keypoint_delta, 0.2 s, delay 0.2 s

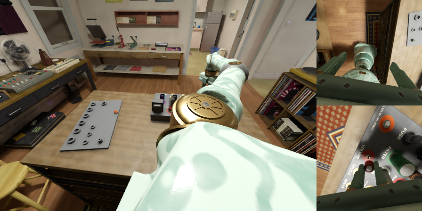R 318 419 675, 0 100 0, 58 0 -82, 23. L -345 169 21, 0 100 0, 31 0 95, 110. Base. Head -72 39. Camera 544, 0 63 78, 100 0 0

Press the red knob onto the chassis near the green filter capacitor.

R504524506513501480487501518 L500500500 B500500500
